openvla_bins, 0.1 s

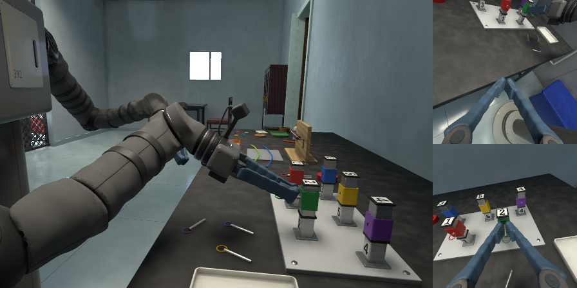R 138 91 510, 87 49 -2, -13 19 -97, 4. L -106 49 847, 45 76 -47, -65 -8 -75, 0. Camera 1103, 2 -98 -20

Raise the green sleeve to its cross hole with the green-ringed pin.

128 128 128 128 128 128 0 128 128 128 128 128 128 0
